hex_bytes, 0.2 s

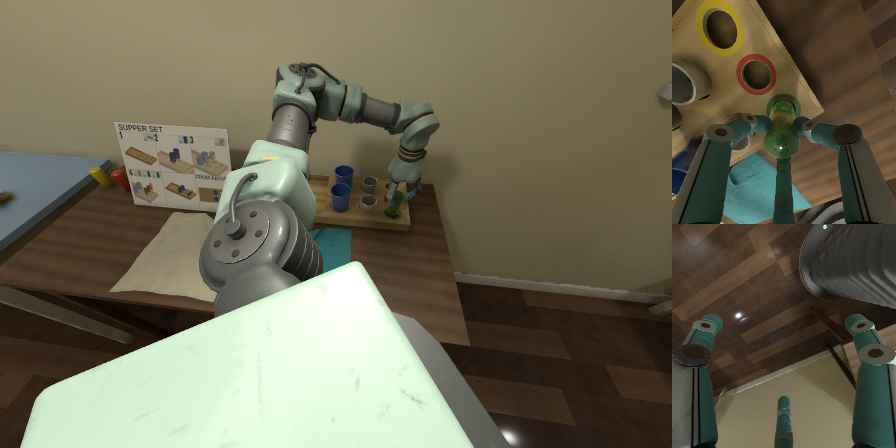R 427 324 -128, 0 100 0, -42 0 91, 142, tips 0 -82 147, 71 41 147, -71 41 147. L 193 493 522, 0 100 0, 98 0 -22, 31, tips 0 21 146, 21 -13 146, -21 -12 146. Base. Head 65 50. Camera 602, 0 77 64, 100 0 0

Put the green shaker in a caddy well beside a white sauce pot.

8008008008008008000008008008008008008008008008007F8801842800800800E21800800800800800800800800800800800800800800
